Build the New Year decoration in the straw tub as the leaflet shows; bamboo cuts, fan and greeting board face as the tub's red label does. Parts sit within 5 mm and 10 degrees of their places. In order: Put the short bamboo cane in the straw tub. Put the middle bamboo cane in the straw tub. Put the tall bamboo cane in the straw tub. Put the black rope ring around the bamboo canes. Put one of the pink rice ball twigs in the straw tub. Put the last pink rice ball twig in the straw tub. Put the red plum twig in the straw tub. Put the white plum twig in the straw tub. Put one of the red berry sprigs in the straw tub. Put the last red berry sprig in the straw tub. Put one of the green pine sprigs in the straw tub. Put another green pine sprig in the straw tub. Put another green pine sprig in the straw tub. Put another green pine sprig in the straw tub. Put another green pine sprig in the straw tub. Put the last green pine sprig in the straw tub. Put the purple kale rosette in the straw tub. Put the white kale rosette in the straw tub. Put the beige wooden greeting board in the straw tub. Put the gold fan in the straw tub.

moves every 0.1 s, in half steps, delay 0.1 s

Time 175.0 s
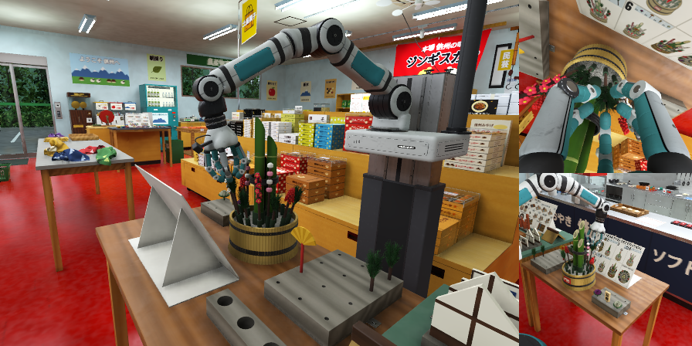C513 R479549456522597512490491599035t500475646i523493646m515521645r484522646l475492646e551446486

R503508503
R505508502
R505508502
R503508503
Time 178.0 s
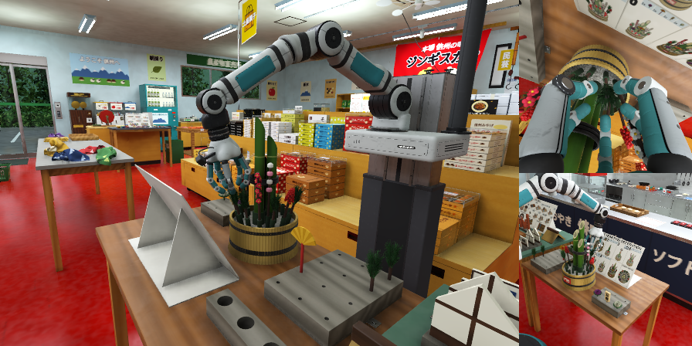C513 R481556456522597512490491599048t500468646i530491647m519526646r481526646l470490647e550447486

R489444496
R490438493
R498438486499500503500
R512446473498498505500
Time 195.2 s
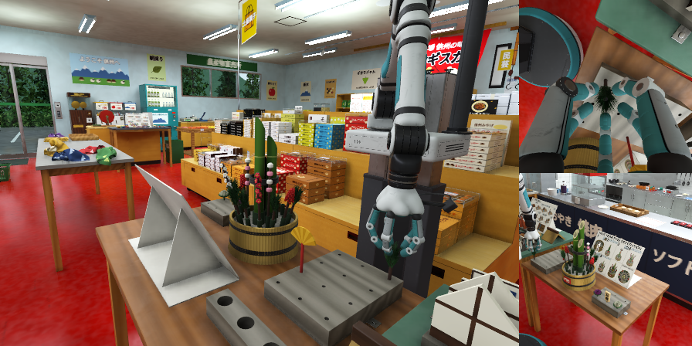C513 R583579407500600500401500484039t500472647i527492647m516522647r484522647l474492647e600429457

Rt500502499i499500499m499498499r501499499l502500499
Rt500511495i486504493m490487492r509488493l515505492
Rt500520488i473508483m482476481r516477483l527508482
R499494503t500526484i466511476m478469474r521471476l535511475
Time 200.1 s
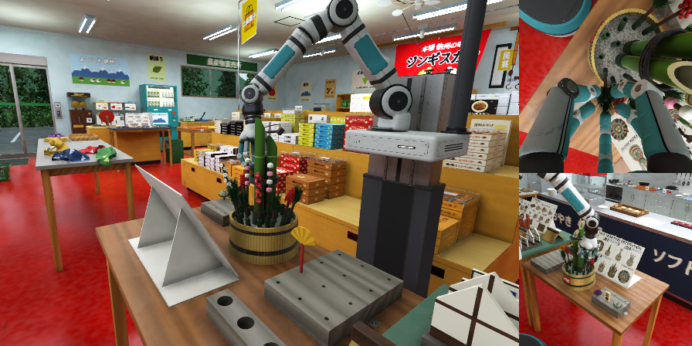C513 R498550499506597477408497461033t500475646i524493645m514520646r485520646l476493646e569419516

R504508498
R504508498
R501508497
R501508497
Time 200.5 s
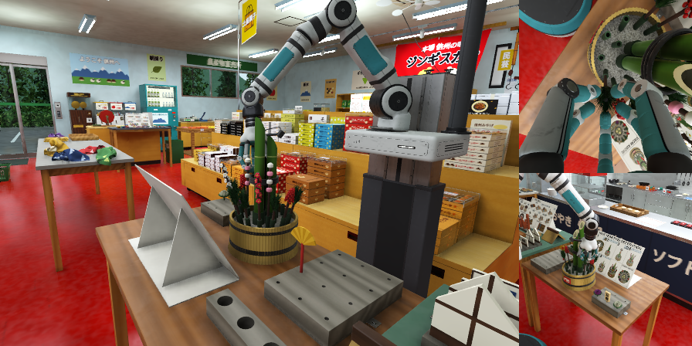C513 R498552499506597477408497461033t500475646i524493645m514520646r485520646l476493646e567420516

R504508498
R504508498
R504508498
R502510499
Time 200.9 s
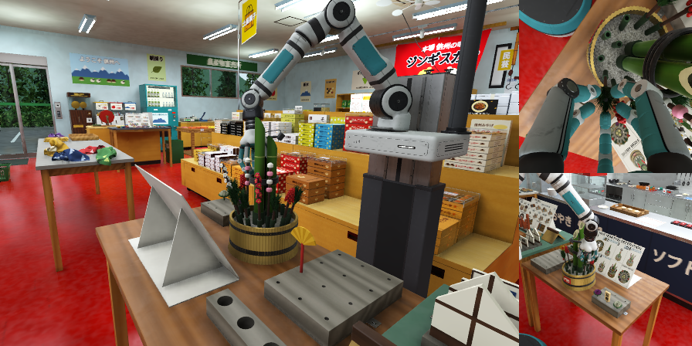C513 R498554498506597477408497461033t500475646i524493645m514520646r485520646l476493646e566421515

R501510497
R501508497
R504508498
R504508498t500519490i476509485m483476482r516478484l526507484
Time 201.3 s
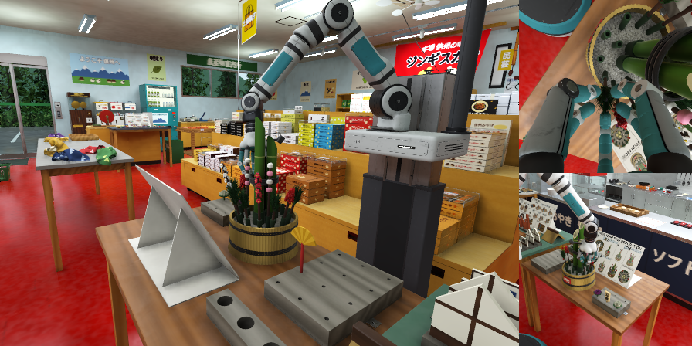C513 R498557497506597477408497461033t500475646i524493645m514520646r485520646l476493646e565422515

Rt500507497i491503496m494491495r506492496l510503496
R502502499t500499500i500500501m500500501r500500501l500500501
Ri501500500m500501500r499500500l499500500
Rt500500499r500500499
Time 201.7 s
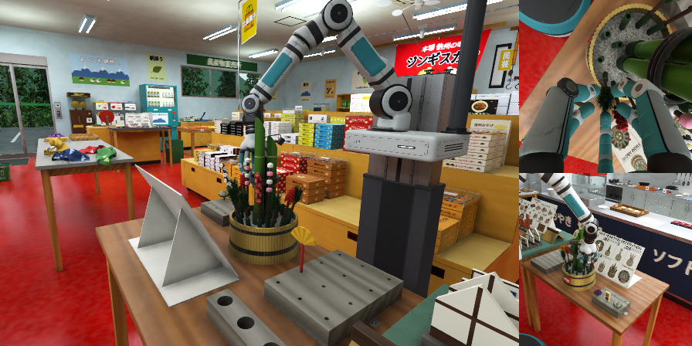C513 R499558497506597477408497461037t500473646i526492646m515522647r485521647l475492647e564423515

Rt500500499i500500499m500500499r500500499l500500499
Rt500498499i502499499m501502499r499502499l498499499
Rt500496500i503499499m502503499r498503499l497499499
Rl496499499
R501498502i502499500m502503500r498502500l497499500
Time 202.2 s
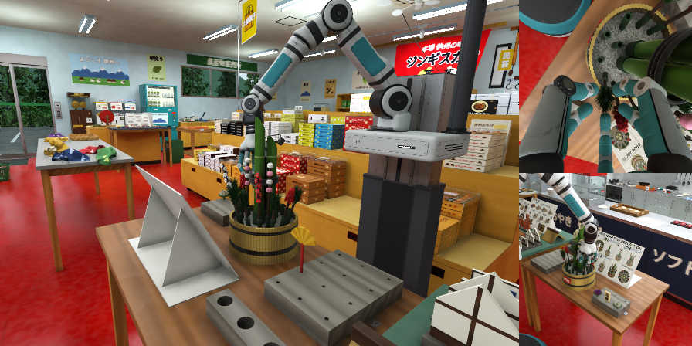C513 R499558497506597477408497461042t500470646i528491645m517524646r483523645l472491646e564423515

Ri501499501r499502501l498499501
Ri501499501
R503498501m501500500
hold
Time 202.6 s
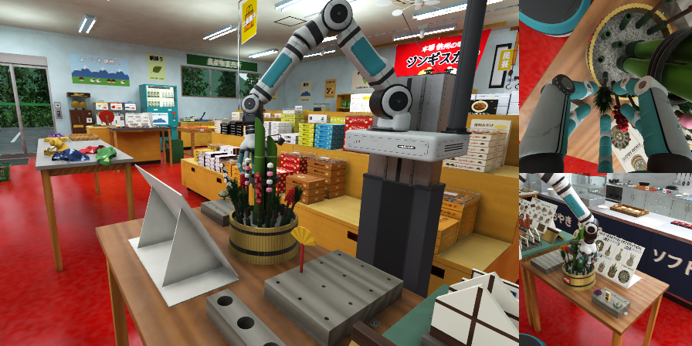C513 R498558497506597477408497461047t500469646i530490646m518526646r482525646l470490646e564423515

R502486504
R500468509
R499454513
R498448514
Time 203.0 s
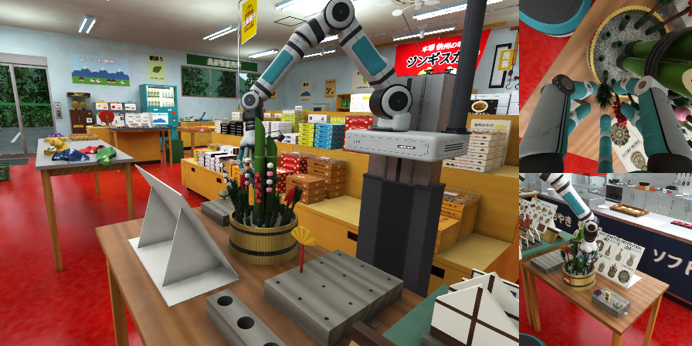C513 R498554498506597477408496461047t500469646i530490646m519526646r482526646l470490647e566421515

R497456528502500499500
R493470549504502500500t500498500i501500500m501501500r499501500l499499500
R486496566510504502500t500495500i505499500m503504500r497504500l496498500
R481524574513504501500t500494500i506498500m504505500r496505500l494498500
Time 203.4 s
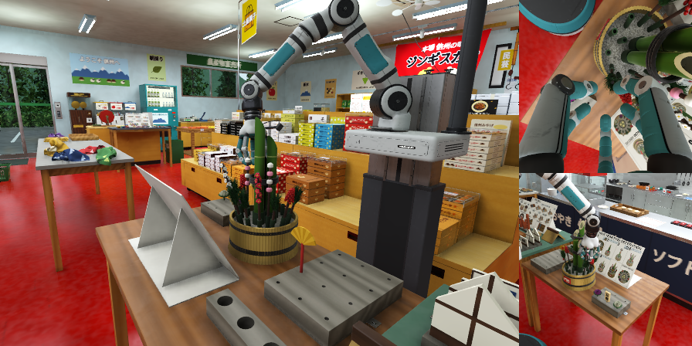C513 R497546506505598479408497462048t500468646i530490646m519526646r481526646l469490647e570418518

R477552570514504502500m503504500
R472572561515506504500
R472584550517506503500
R473588543517506503500
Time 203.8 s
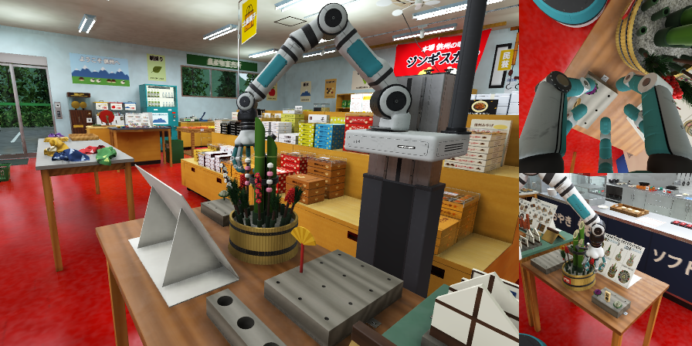C513 R491559521503599490406500465059t500463646i536488646m522530646r478530646l464488647e563424522

R477584537513504505500
R483578530511504506500
R489564520
R493546510505502502500
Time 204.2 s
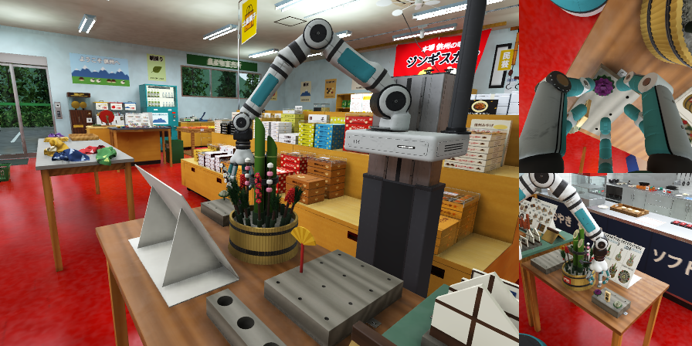C513 R485577529501600499405501468059t500463646i536488646m522531646r478531646l464488647e552435524

R498528505
R503510501501500502500
hold
hold
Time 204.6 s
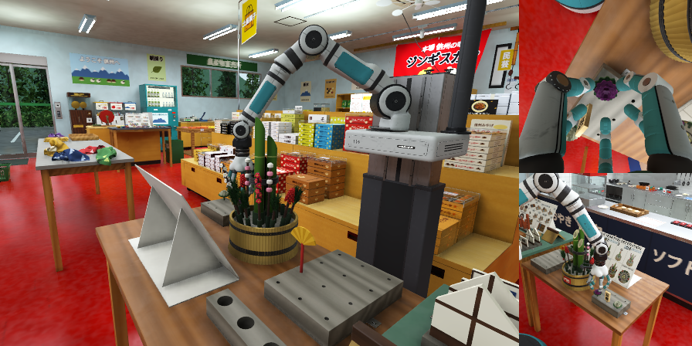C513 R485582530501600500405500469059t500463646i536488646m522531646r478531646l464488647e548440524

hold
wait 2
R501498497
hold
hold
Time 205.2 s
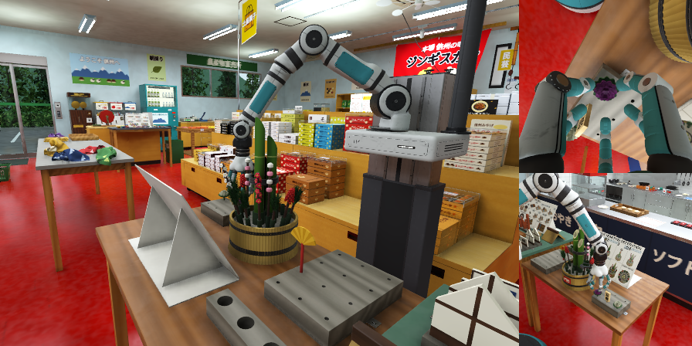C513 R485582530500600500405500469059t500463646i536488646m522531646r478531646l464488647e548440524

R502500499
R498514501
R496528502
R498536501
R500536500m499499500r500499500l502501500
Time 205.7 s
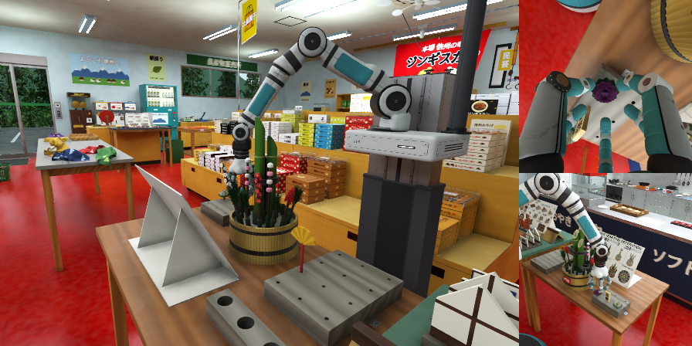C513 R484586530501600500405501469059t500463646i536488646m522531646r478531646l464488647e546443524

R504530500t500504500i496501500m497496500r503496500l505502500
R504522500t500507500i493502500m495493500r505494500l508503500
R503510501t500510500i490503500m494491500r506492500l510503500
Rt500501500i497501499m498497499r502497499l504501499
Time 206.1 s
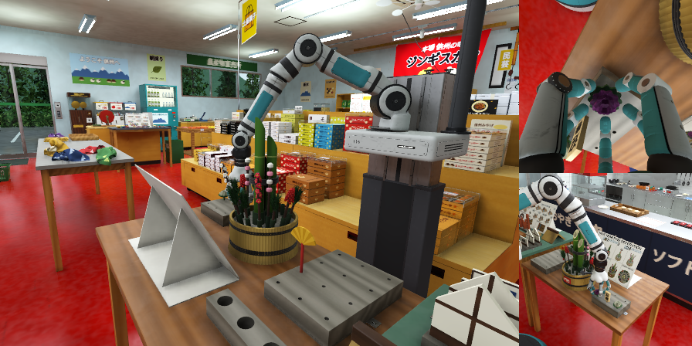C513 R484593530501600500405500469053t500466646i533489646m520528646r480528646l468490647e544448524

Rt500509496i486505494m491488494r509488494l515505493
Rt500518490i474509485m484478485r516478485l527509484
Rt500525487i467511479m480472479r519473480l534511478
R502494499t500523488i468510480m481474480r518474481
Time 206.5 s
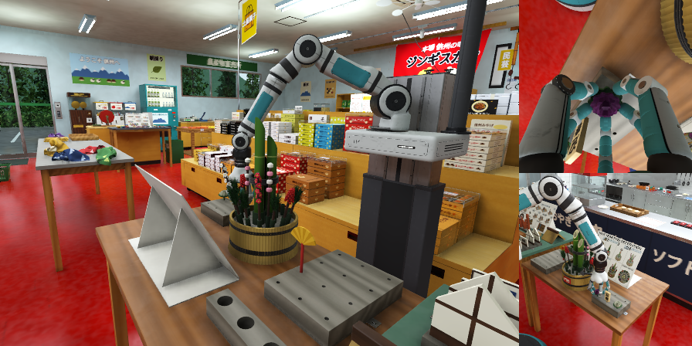C513 R484593530500600500405500469041t500470645i529491645m517523646r484523645l472491646e543448524

R502476499r517475482
R502456499i469509481
R502444499
R502440499
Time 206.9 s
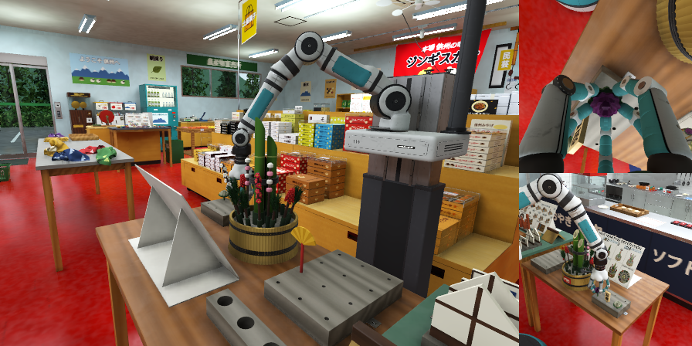C513 R484588530500600500405500469040t500471645i528491645m516522645r484522645l473491645e545444524

R510434498501500502500
R523428492
R543428483502502504500
R564430476502504505500
